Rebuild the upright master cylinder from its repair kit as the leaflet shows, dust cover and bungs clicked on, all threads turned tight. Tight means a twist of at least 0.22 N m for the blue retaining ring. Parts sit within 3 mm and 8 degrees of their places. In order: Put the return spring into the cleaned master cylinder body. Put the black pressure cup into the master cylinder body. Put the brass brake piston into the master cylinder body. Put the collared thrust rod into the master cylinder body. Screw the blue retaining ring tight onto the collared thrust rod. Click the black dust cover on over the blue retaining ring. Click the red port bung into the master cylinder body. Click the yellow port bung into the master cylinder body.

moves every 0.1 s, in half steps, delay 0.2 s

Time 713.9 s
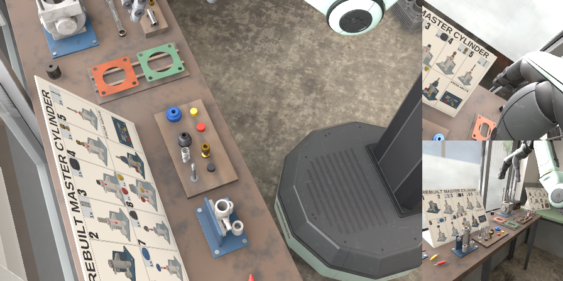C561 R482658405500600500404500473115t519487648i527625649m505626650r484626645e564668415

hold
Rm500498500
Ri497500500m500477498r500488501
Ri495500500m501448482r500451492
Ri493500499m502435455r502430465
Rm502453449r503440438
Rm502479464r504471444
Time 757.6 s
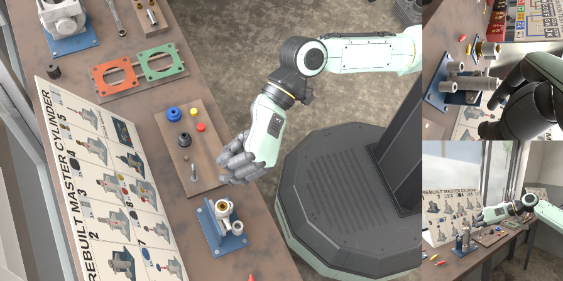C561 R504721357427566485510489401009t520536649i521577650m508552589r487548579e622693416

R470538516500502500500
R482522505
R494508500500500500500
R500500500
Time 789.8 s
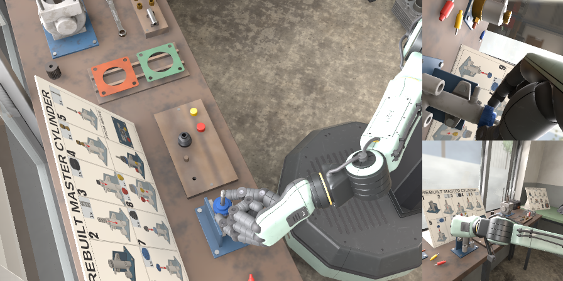C561 R506719334416538540457500410020t520528649i521580650m508554576r487552567e611694412

Rt500498500i500501500
Rt499494500i499506500m500499503r500499503
Rt500496500i499507501m500499507r500498506
Rt500498500i499506500r500499506
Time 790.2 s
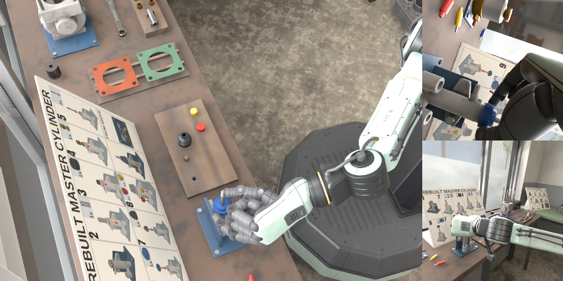C561 R506719334417538541456500410022t520527649i521582650m508554576r487552567e611694412

R501500503500494500500i499502500m499500507r500499507
R503502505501478498500m499500506r500499506
R504502508503468499500i500499500m500499506r500498505
R504498508500466500500r500499503
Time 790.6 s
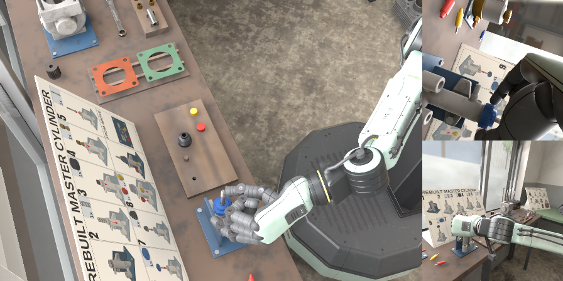C561 R506719334415538537460500408028t520524649i519588650m508553584r487550575e611694413

R502498507498468499500m500500502
R500500506499474502500
R499500504499480502500
R499500502500482500500m500500501
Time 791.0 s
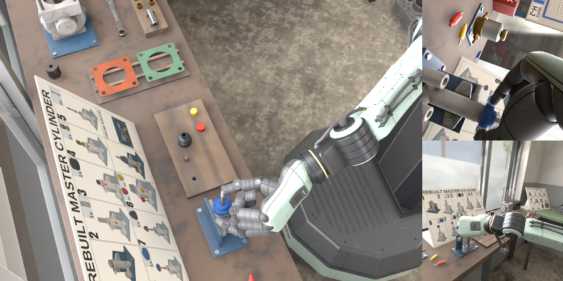C561 R506719335409538516484501401027t520524649i520588650m508552589r487549579e617694420

R501500504500482500500
R500502506500484500500
R499500504500484500500
R499500502500484500500
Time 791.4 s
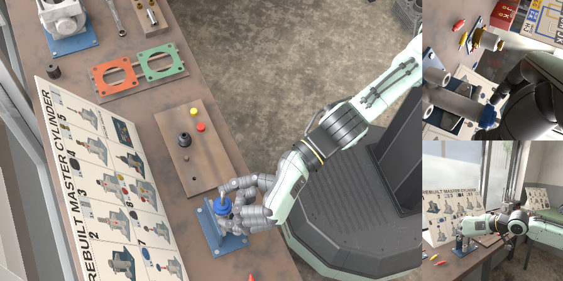C561 R506719335407538503498501400027t520524649i520588650m508552590r487549579e621693422

R499500502500484500500
R499500504500484500500t500502500
R501500504500482500500i500499500
R501500504500480500500t500509499i501492499m500500498r500500499
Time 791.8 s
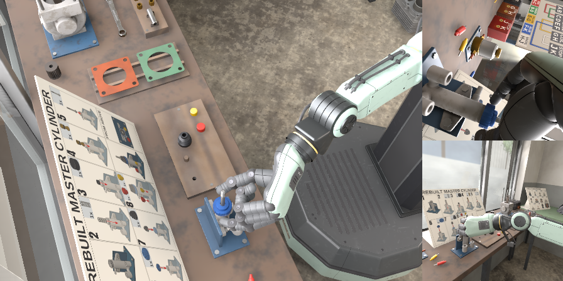C561 R506719335408538491510501400027t520524649i520588650m508552590r487549579e623693422

R499500504500480500500t500502500i500498500m500501500r500500501
R497500503500478500500t500506499i500495499m500500499r500499500
R496500505501470498500t499497500i499502500m500500501r500500501
R496500505500468500500t500499500i500499500
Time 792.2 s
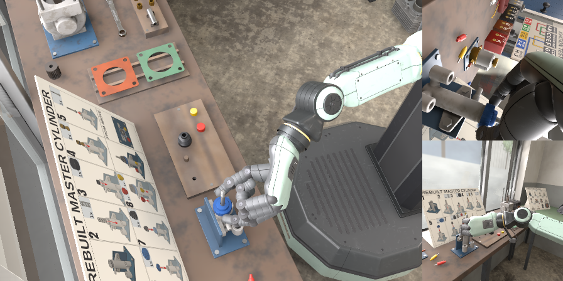C561 R506719336410537477525501403020t520529649i520584650m508553589r487549579e623693420

R495500503500482500500i500498501
hold
Ri500496500
R501502498500504500500t500506499i500495499r500500499
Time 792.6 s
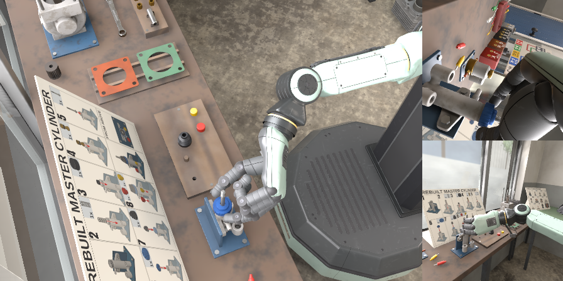C561 R505719336415537462541500409021t520528649i520583650m508552589r487549580e620694416

R501502496500520500500t501515497i502486496m500500497r500500497
R502502494501532498500t502524494i504478493m500500496r500500496
R504500495500528500500t503524494i504477493
R503500497500524500500t503525493i503477493m500500496r500500497
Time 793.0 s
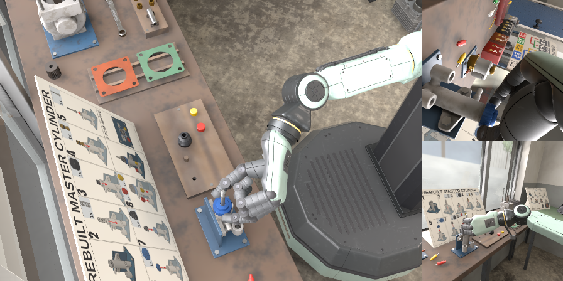C561 R505719336412538471531501405017t519530648i520581649m508552588r487549578e621693417

R503500499500522500500m500500496r500500497
R503500499500520500500t504525493m500500496r500500497
R504500499500518500500m500500496r500500497
R503498499499518502500m500500496r500501497
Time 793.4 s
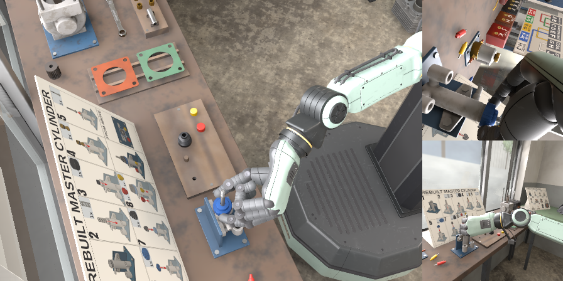C561 R505719335408538487514500401017t518531649i520580649m508552583r487549574e623693420

R501500498502518501500
R501500498500516500500m500501497r500501497
R499498497500516500500
R499500497500518500500
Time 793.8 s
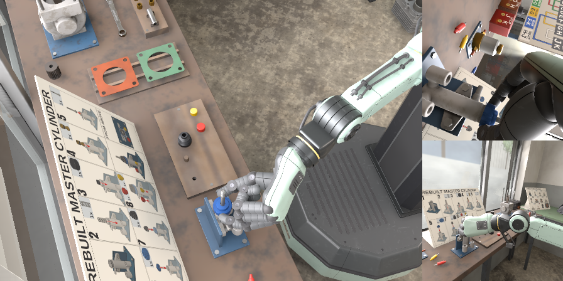C561 R506719335408538499501501400016t519531649i520580649m508552578r487550571e622693422

R499500497500518500500m500501499r500501498
R499498497500520500500
R499500497500524500500
R497500497500528500500
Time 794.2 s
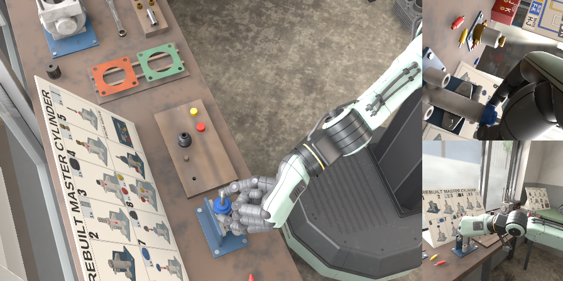C561 R506719335408538511489501401017t519531649i520579649m508554576r487551568e620693421

R496498494500532500500
R496498494502536501500
R495498496501534503500i503479494r500501500
R494498500499520502500
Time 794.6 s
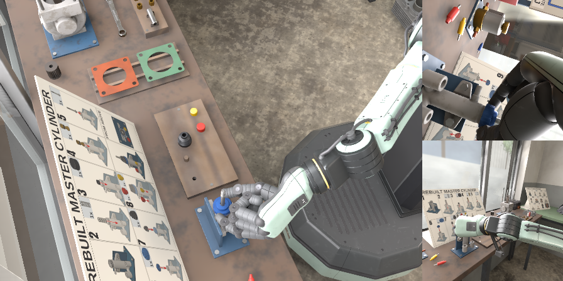C561 R506719334412538530468501405018t519530649i520579649m508554576r487551567e615694417

R492498504500508500500
Rt504526492i503480494
hold
hold
